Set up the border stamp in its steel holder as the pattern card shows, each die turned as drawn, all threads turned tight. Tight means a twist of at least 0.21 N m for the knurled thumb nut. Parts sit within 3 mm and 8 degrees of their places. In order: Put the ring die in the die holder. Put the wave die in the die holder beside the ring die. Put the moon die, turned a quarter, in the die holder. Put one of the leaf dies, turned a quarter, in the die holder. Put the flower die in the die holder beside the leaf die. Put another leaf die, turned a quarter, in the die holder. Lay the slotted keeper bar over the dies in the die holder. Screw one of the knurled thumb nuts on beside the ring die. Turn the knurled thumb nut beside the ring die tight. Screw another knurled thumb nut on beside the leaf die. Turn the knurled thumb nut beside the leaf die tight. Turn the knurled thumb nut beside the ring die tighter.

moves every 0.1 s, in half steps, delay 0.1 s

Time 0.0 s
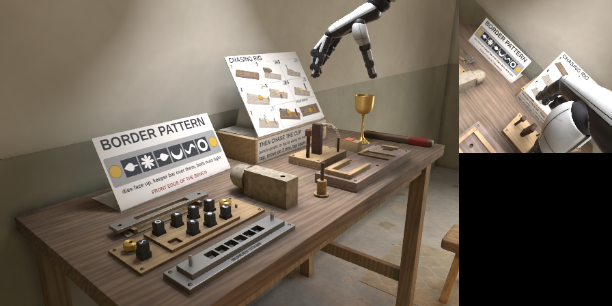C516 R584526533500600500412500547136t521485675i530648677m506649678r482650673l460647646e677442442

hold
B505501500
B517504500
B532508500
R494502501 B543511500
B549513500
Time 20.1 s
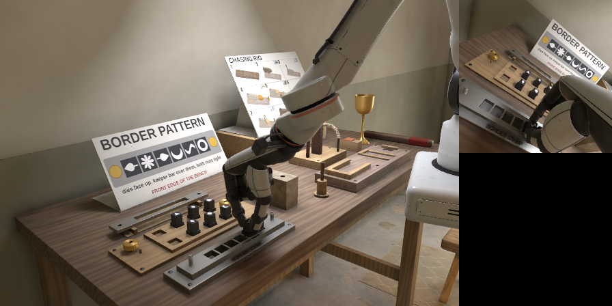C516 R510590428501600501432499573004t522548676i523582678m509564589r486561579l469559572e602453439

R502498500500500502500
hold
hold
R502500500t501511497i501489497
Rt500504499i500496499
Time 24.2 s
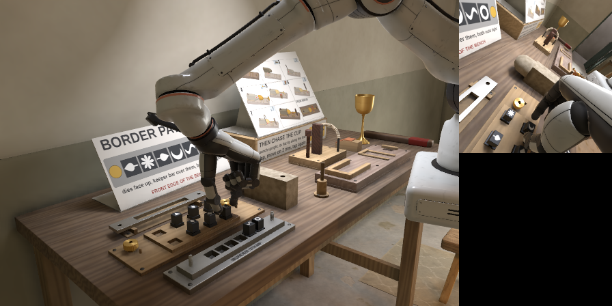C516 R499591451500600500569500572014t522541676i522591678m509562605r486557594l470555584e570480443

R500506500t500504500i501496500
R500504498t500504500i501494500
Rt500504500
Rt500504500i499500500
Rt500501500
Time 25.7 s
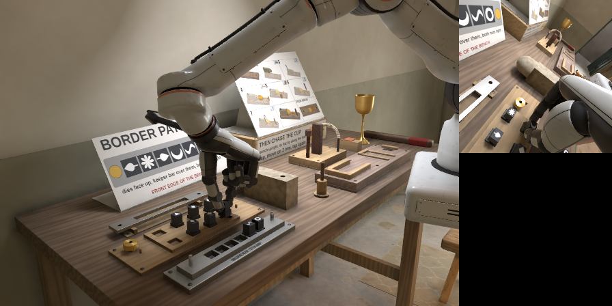C516 R498588451499600499564501577003t521548677i523582679m509562595r486557585l470558576e572477443

R513466463502436500500m500500496l500501497
R514478459500436500500m500501496r499502498l500501498
R514488459500436500500
R514492459502436500500
R514494457502434500500r500502499
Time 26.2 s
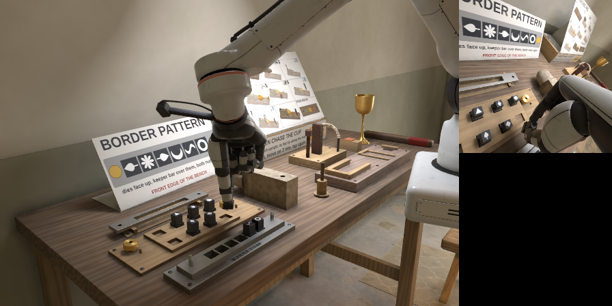C516 R501580441500600499511501599003t521548677i523582679m509563589r486559580l469559573e586463439

R514494457500436500500
R516496457500436502500
R516498457500436502500
R516506453498440500500
R514516457498448500500
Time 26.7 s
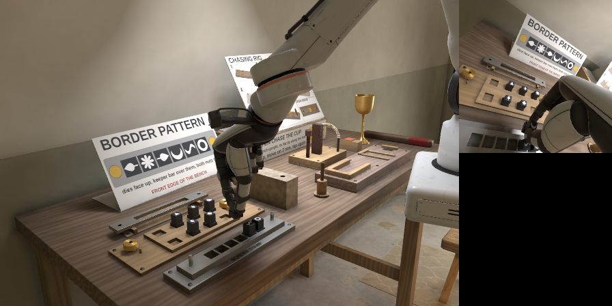C516 R504580429501600501449500586003t521548677i523582679m509564589r486561580l469559572e600454439

R508528475498468502500
R505532494498490502500
R502522502t503515496
hold
hold
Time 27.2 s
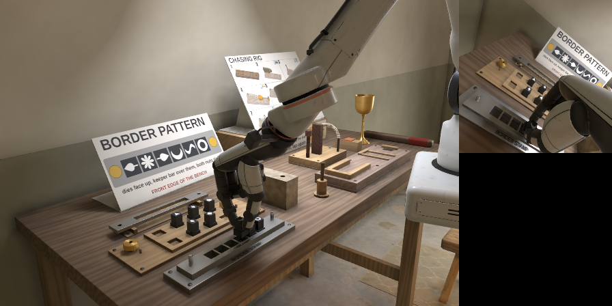C516 R506587423501600501429500570003t521548677i523582679m509564589r486561580l469559572e602453438

hold
hold
R502500500
R500504500500504502500
R500506502
R502508502
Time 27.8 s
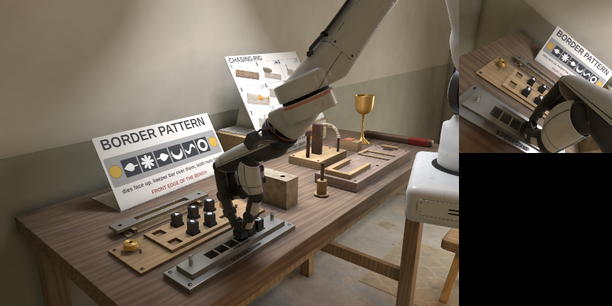C516 R506587423500600500430500572003t522548677i523582679m509564589r486561580l469559572e601454438

R502510502
R502510500
R502508500
R502506500
hold
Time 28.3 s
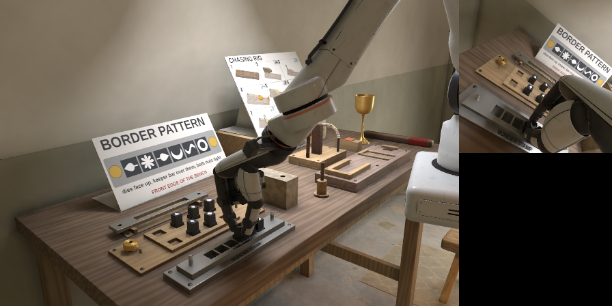C516 R506590423500600500431500572003t522548677i523582679m509564589r486561580l469559572e599455437

hold
hold
R502498502t501508498i500492498
R502500502t501500500i500499500
Rt500499500i500501500
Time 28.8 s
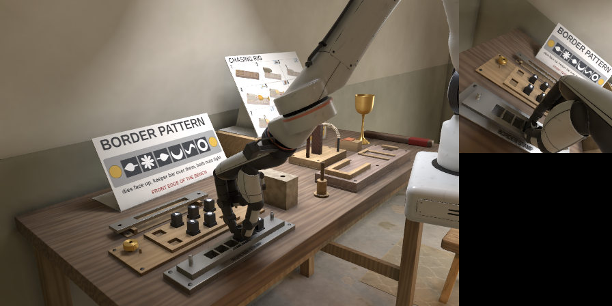C516 R506591423500600500430500572004t522548677i523582679m509564589r486561580l469559572e599455437

Rt500498500i500501500
R502484500t500498500i500502500
R500468504500504500500t500498500i500503500
R486458517500522500500t500493500i499510499m500499506r500499502l501498503
R475462532500544500500t500490499i499513499r500497509l501496505
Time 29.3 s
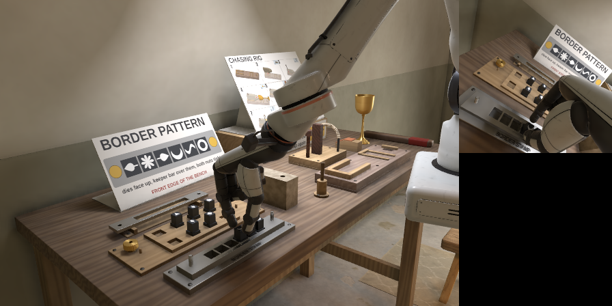C516 R505587424499600500433499574009t522544677i523585679m509563589r486561580l469559572e600454438

R466480539500556498500t500493499m500499511r500499507l501497508
R464492543500564498500i499505500r500499504
R466500543500566498500t500499500m500501506r500500503l501499504
R466500543502566500500m500500503l500500503
R466502541502566500500m500500503r500500503
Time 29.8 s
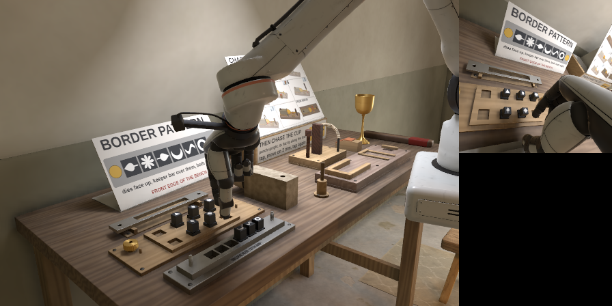C516 R496583434500600500484500599023t521536676i522598678m509562601r486558589l470555581e589462436

R468502539500564500500m500500503r500500503l500500502
R468500543500566500500m500500503r500500503l501500502
R466500543500566500500r500499502
R464504545500562500500r500499502
R464506545500558500500
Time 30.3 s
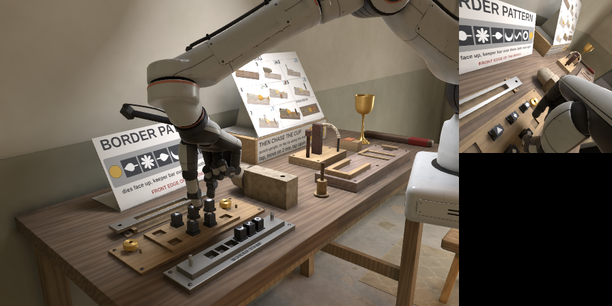C516 R486583445500600500545500589023t521535676i522598678m509562605r486558593l470555584e571479438

R473514536500544500500
R484522523500528500500
R495516512500514500500
hold
R502498502
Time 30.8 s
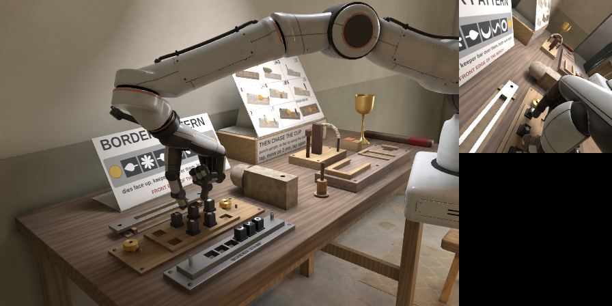C516 R480586451501600500569499572023t521535676i522598678m509562605r486557594l470555585e560498443

hold
R502500502t500502500i500497500
R500508502500498502500t500504500i500495500
R498518504i500495500
R500520502t500503501i500495500
R502514502t500503501i500495500
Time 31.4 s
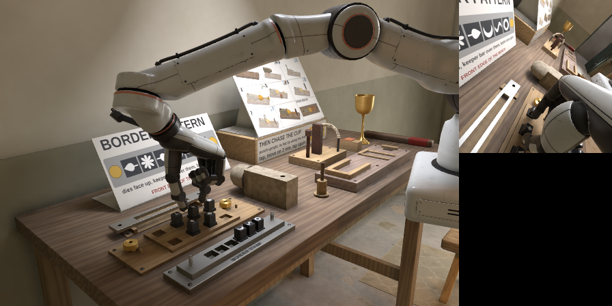C516 R480588452500600500569500573019t522538676i522594678m509562605r486557594l470555585e559499443

R502508500t500504500i500494500
R502508500t500506500i500494500
R500508498t499506500i500494500
R500504498i501494500
Rt500505500i501494500
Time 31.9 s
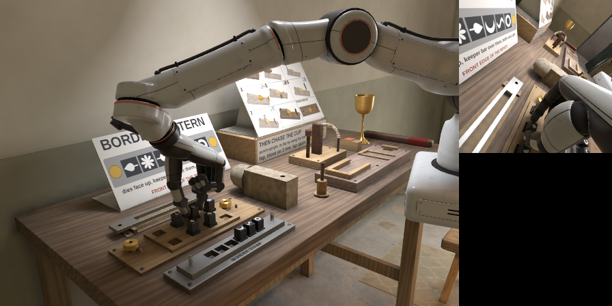C516 R479592452500600500569500573007t522545677i522585678m509562605r486557594l470555585e559501443

Rt500506500i500499500
Rt500504499i500495499
Rt501508497i502489496m500500497r500500498l500500498
Rt502513495i503483494m500499495r500500496l501500496
Rt502515495i503482494r500500496
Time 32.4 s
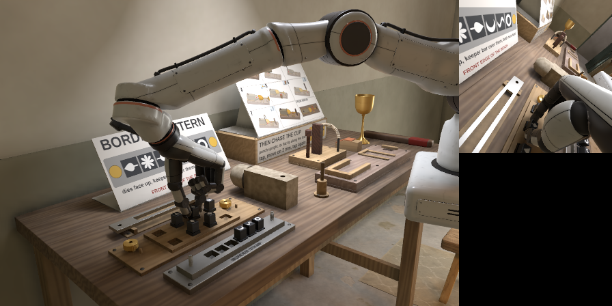C516 R479593451500600500569500573003t521548677i522583679m509562605r486557593l470555584e558501443

R502494500t501516495i502484494m500500495r500500496l501501496
R502472500498494500500i502484495m500500495r500500496l501501496
R504450496498486500500r500500496
R516442479500466502500m500500496r500501496l500501497
R527450464502446500500m500500496r500501496l500501497
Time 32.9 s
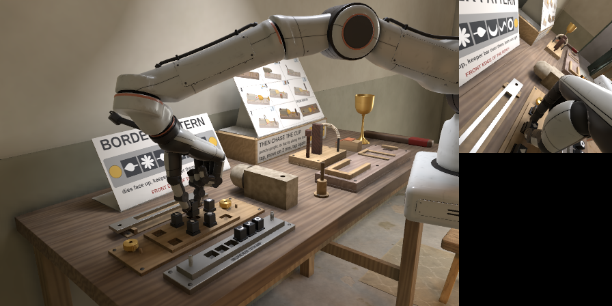C516 R479587451500600499565501576002t521548677i522582679m509562597r486557586l471556578e560497443

R532462453502436500500
R535480449500434500500m500500496r499501497l500501497
R537492449500434500500
R535494451502434500500m500501497r499502498l500501498
R534494453502434500500
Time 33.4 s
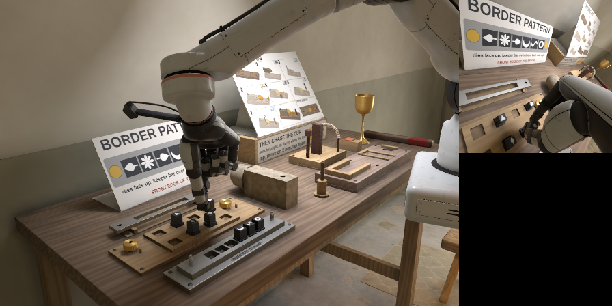C516 R486580440500600499518501598002t521548677i522582679m510562592r486558582l470558574e578472437

R535496451500434500500m500502498r500502498l500501499
R539496447500434500500
R539496445500434500500
R537504447498440500500
R534514453498448500500
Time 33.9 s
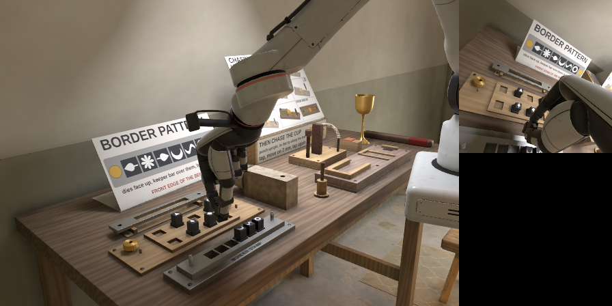C516 R496580426501600501455500589003t521548677i522582679m510564589r486560579l469559572e595458436

R523526472498470502500
R509532491
R502524500498500500500
hold
hold
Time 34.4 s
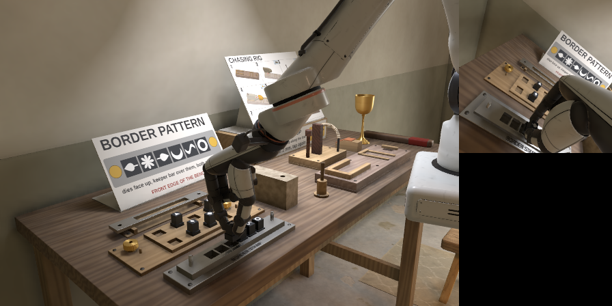C516 R501586418500600500429500571004t521548676i522582679m510564589r486560579l469559572e598456436

hold
hold
R500502500502502504500
R500506500501502506500
R500510498
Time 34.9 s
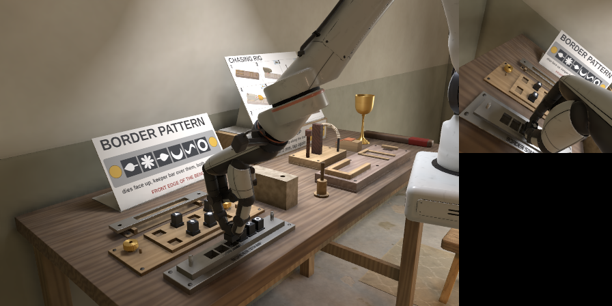C516 R501587418500600500429500571004t521548676i522582679m510564589r486560579l469559572e598456435

R502508500
R502508502
R502510502
R502510502
hold
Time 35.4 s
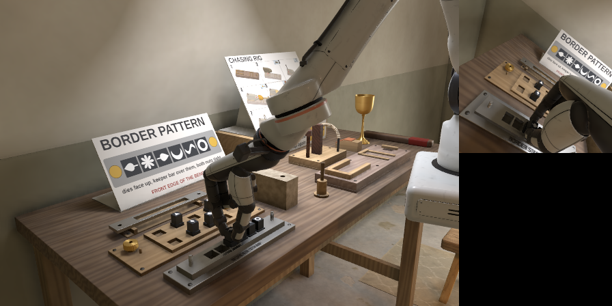C516 R501590418498600501430498571004t521548676i522582679m510564589r486560579l469559572e597457434

R502500500
hold
hold
Rt502513496i502486495
R502500502t501505498i501494498
Rt500499500i500501500
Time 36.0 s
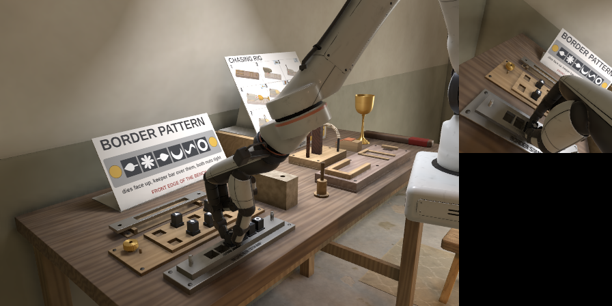C516 R501591418498600501430498571004t521548676i522582679m510564589r486560579l469559572e596458434

R502498502
R502484500t500499500i500502500
R502470504t500498500i499502500
R496460518t500496500i499505500m500500501r500500501l500500501
R491460537t501491500i499511499m500501505r500496504l500499502
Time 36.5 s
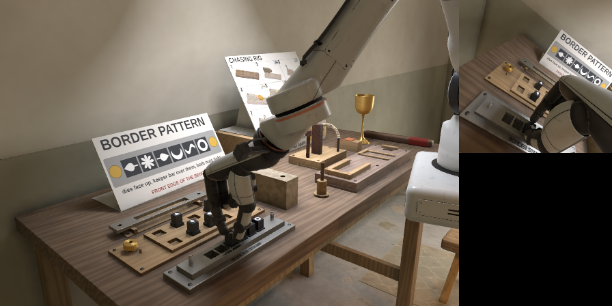C516 R501588418498600501430498571007t520546677i522584679m510564589r486560579l469559572e598456435

R484474565t501490500i499512499m499498509r500497509l501497507
R478490588500498498500t501494500m499498511r500499506l501498505
R473498600t500498500r500500504l501498507
R473498600500498498500m500500503r500500503l501499506
R476498592500498500500m500500503
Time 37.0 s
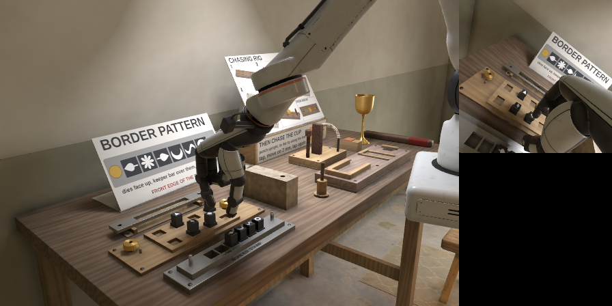C516 R495583437499600500429499570023t521536677i521598678m509562601r486558587l469557579e599454443

R478498584500498500500m500500503r500500503
R482498571m500500503r500500503l500500502
R485502559m500500503r500500503
R490512541i500499500
R496518526
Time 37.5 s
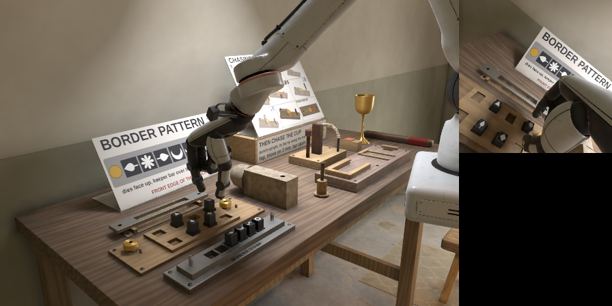C516 R489583458501600499428501569023t521536677i521598678m509562604r486557592l469556585e596454451

R499512510r500500501
hold
hold
hold
R502508500500498500500t500505500i500495500
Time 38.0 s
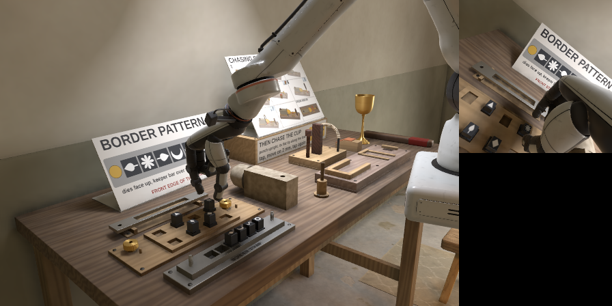C516 R488586461500600500428500569023t521536677i521598678m509562605r486557594l469556585e594455452

R502518500
R502520500t500505500i500495500
R500514500t500504500i500495500
R502510500t500504500i500495500
R504510500t500504500i500495500
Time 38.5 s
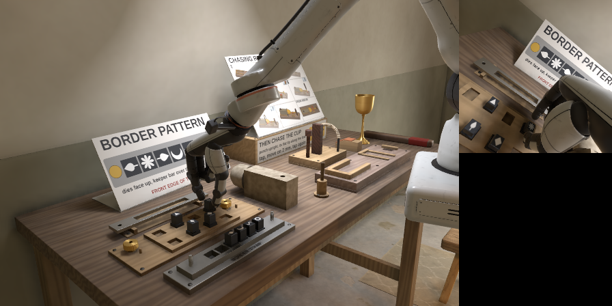C516 R488590461500600500427500569014t521542677i522592678m509562606r486557594l469556585e591457452

R504506498t500504500i501495500
R504502498t500504500i501495500
Rt500504500i501495500
Rt500505500i500495500
Rt500502499i500497499
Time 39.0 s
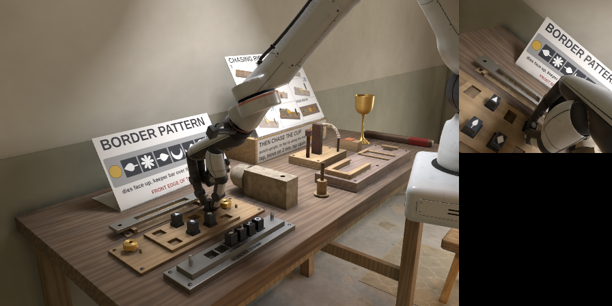C516 R488592461500600500427500569005t522547677i523585678m509562606r486557594l469556585e591458452

Rt500507497i501492497m500500497r500500498l501500497
Rt501513496i502487495m500499495r500500496l501501496
R502498500t501515495i502486495r500500496
R502494500m500500495r500500496l501501496
R502474500m500500495r500500496
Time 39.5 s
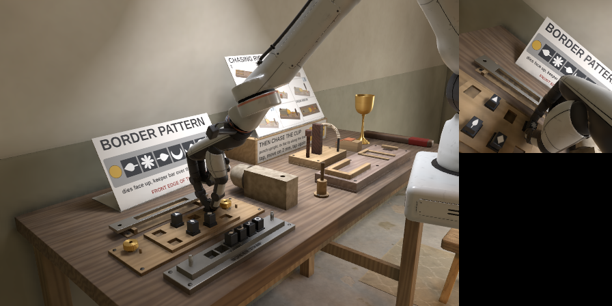C516 R488593461500600500427500569002t521548676i523582678m509561602r486557591l470556582e591458452

R505454494r500500496l501501497
R508442473m500500496r500501496l500501497
R511444445m500500496r499501496l500501497
R516464417500502500500
R519484399m500500496r499501496l500501497
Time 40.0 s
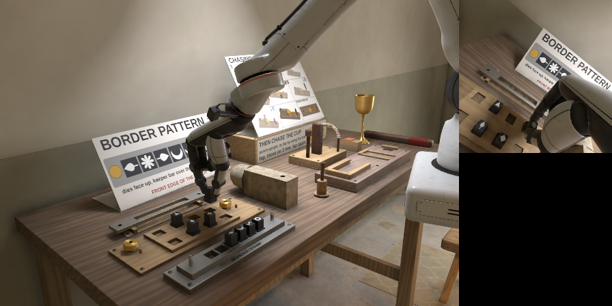C516 R489583456500600500428500569002t521549676i522582678m509562596r486558585l470558577e597453450

R520494391500502498500
R520496389t502514496m500501497r500502497l500501497
R519500397
R519502405498500500500m500502498r500502499
R515510427
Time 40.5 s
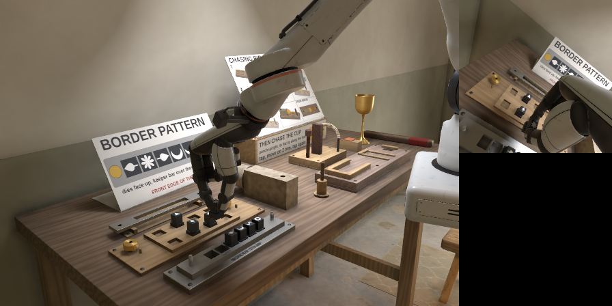C516 R494580426500600501429499570003t521549676i522582678m510563590r486559580l469559572e598455440

R511520445
R506530472498500498500
R503532492
R502520502
R502504502
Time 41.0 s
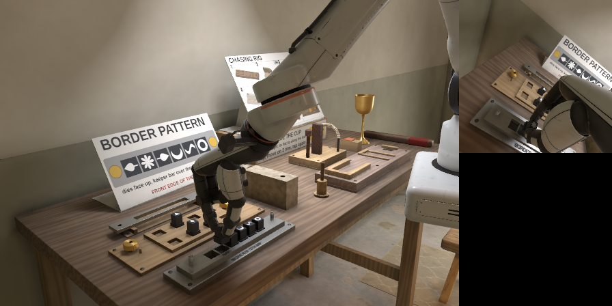C516 R497586413500600501429500571003t521549676i522582678m510564589r486560580l469559572e595458433

hold
hold
hold
R502502500502500502500
R502506498
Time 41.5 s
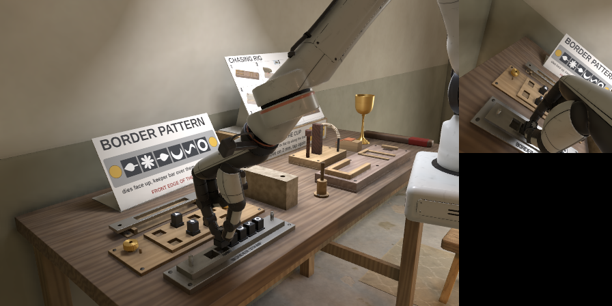C516 R497587413500600500429500570003t521549676i522582678m510564589r486560580l469559572e595459433

R502510496502500502500
R502508498
R502508500
R502508502
R502508502
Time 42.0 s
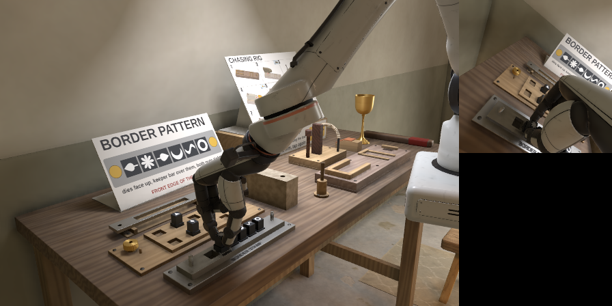C516 R497590413499600502429498570003t521549676i522582678m510564589r486560580l469559572e594460432

R502504502
R502500500
R502498500
hold
Rt501511497i502490497
R502500502t500504499i500497499
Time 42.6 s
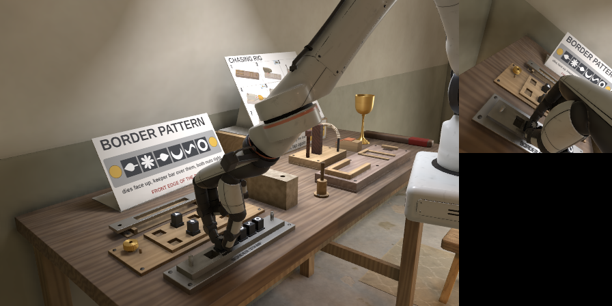C516 R497591413499600501429498571003t521549676i522582678m510564589r486560580l469559572e593460431

Rt500499500i500501500
R502500500t500499500
R502496500t500498500i500501500
R502484500t500498500i499502500
R500468502500504500500t500494500i499507500m500499502r500499502l500499502
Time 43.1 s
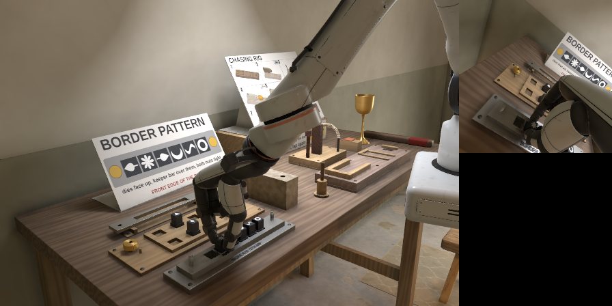C516 R497591413499600501429498570007t521546676i522585678m510564589r486560580l469559572e593461431

R495460512500522500500t500490500i499512500m499501505r500496504
R488464521500542500500m499500507r500498508l501497507
R484478527500556498500m500496508r500499506l501498504
R479490530500562498500m500498509r500500504l501498507
R479498530500564500500r500500503l501499506
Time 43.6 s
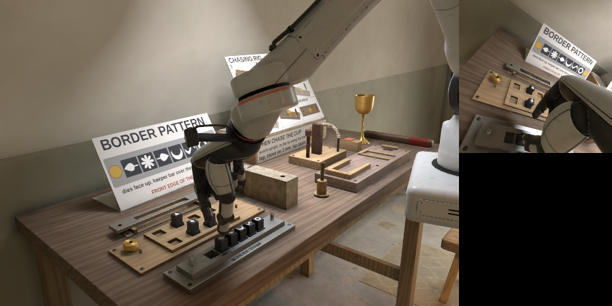C516 R493583417499600501457499590022t521536676i522597678m509561598r486558587l469556578e591462431

R481500530500564500500m500502505r500500503
R483500531500564500500m500500503r500500503
R483500531498564498500r500500503l500500501
R481502530498564498500r500500503l500500501
R481502530500562500500m500500501
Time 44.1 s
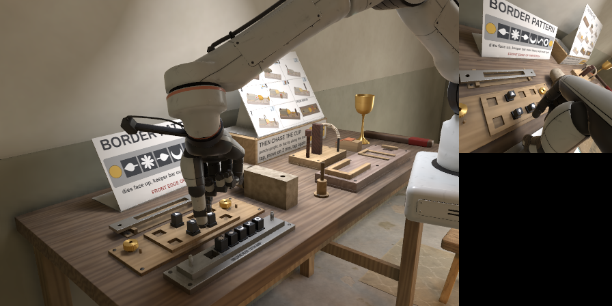C516 R488583424500600500510500599023t521536676i521597678m509562605r486557591l470555584e576476429

R481504532500564500500
R481506534500562500500
R483516529498550500500
R490522521498538500500
R497516512500520500500
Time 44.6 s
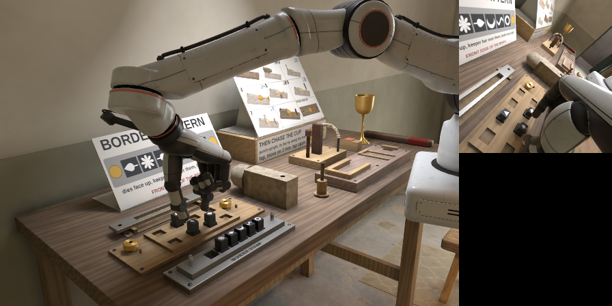C516 R483584432500600500562500578022t521536676i521597678m509562605r486557593l470555585e562498433

hold
hold
hold
R500508502t501502501i500497500
R500516504t501504501i500495500
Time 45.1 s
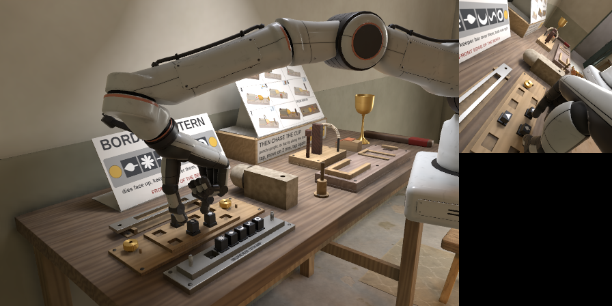C516 R482586433500600500569500573022t521536676i521597678m509562605r486557593l470555585e560503435

R502520504t500504500i500495500
R502514502500500502500t500506500i500495500
R502510500t500505500i500495500
R502508500t500504500i500495500
R500506498t500505500i501494500
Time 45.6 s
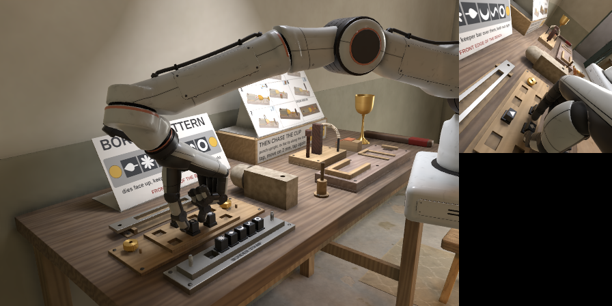C516 R481591433500600500569500573012t522542677i522591678m509562605r486557593l470555585e559505435

R500502498t500505500i501494500
R502500500t500505500i501494500
Rt500505500i500494500
Rt500504499i500496499
Rt501509497i501491497m500500496r500500497l501501497
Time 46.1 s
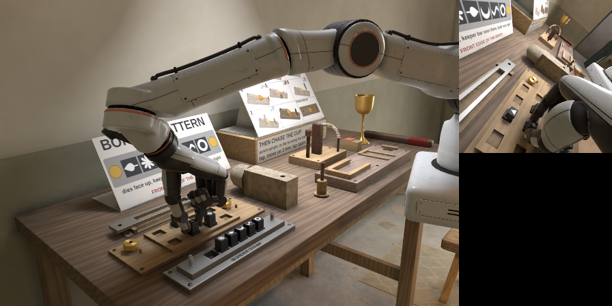C516 R481592433500600500569500573004t522548677i522584679m509562605r486557593l470555585e559506434

Rt501515495i502486495m500499495r500500496l501501496
Rt501515495i502485495r500500496
R502494500t501516495i503484494m500500495r500500496l501501496
R504474500500494500500m500500495r500500496
R504454496500482500500i503484495r500501496l501501497
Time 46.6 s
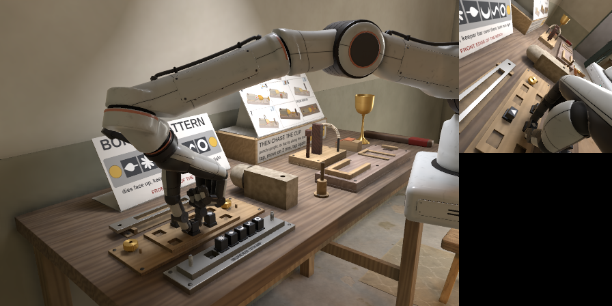C516 R481592433500600500568500573002t521549677i523582678m509562599r486557588l470557579e559506434

R507448487500462500500m500500496r500501496l500501497
R514454477500444500500m500500496r499501496l500500497
R517464469500436500500m500500496r499501496l500501497
R517476463500436500500m500500496r499501497l500501497
R520486462502436500500
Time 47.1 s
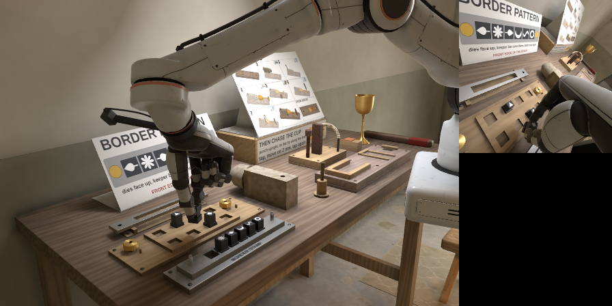C516 R483581427500600499529501596002t521549676i523583679m510562593r486558582l469558574e568486431

R519490464502434502500m500502498r500502498l500501498
R519492464500434502500
R519494464500436500500
R520496460500436500500
R520498460500436502500
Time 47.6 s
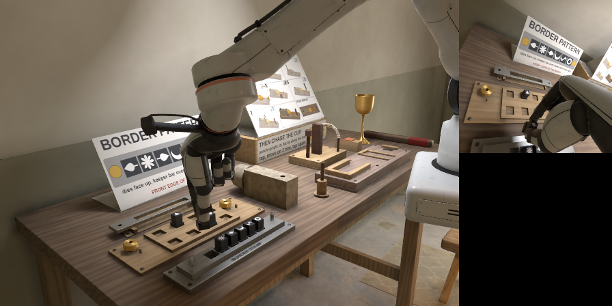C516 R488580417501600500467500594003t521549676i523583679m510564590r486560580l469560572e584469430

R522506460500438502500
R522516462498446502500
R512528477498468502500
R505530494
R502520500t503516495m500500499r499501499
